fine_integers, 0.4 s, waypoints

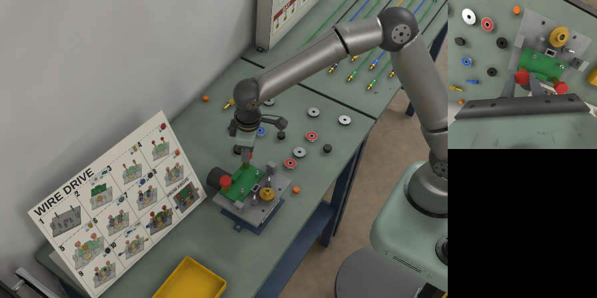R 506 249 154, 0 0 -100, -42 91 0, 29. Base. Camera 43 991 1249, 37 -51 -78, -82 -58 -1
50588,24851,15424,-6786,30668,59,2904,0,0,0

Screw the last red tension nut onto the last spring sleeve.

50569,24865,14761,-6767,30688,78,20,3,22,0
